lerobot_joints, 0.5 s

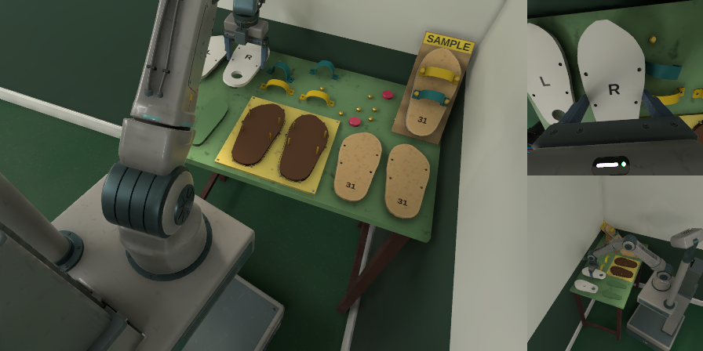R joints -17 46 5 83 -4 52 11, 619 208 56, 0 0 -100, 22 -98 0, 96. Torso joints 479. Base. Camera -94 -294 700, 50 29 -82, 55 -84 3
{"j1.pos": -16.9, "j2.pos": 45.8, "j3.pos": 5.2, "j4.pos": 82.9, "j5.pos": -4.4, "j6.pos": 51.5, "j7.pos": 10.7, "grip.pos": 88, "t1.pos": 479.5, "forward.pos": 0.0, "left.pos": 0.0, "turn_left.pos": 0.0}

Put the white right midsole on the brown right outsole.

{"j1.pos": -6.7, "j2.pos": 32.3, "j3.pos": 5.4, "j4.pos": 103.2, "j5.pos": -3.7, "j6.pos": 44.9, "j7.pos": 1.3, "grip.pos": 80, "t1.pos": 479.4, "forward.pos": 0.0, "left.pos": 0.0, "turn_left.pos": 0.0}
